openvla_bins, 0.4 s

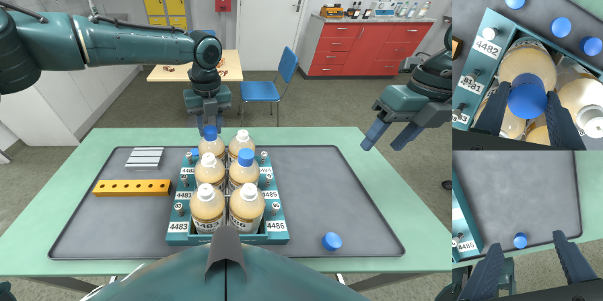R 333 -14 375, 0 71 71, 100 0 1, 56. L -46 -59 509, 0 71 71, 96 -19 19, 39. Base. Head 0 45. Camera 530, 0 -71 -71

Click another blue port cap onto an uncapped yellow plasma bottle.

128 128 128 128 128 128 129 128 129 129 128 128 128 68 128 128 128 128 128
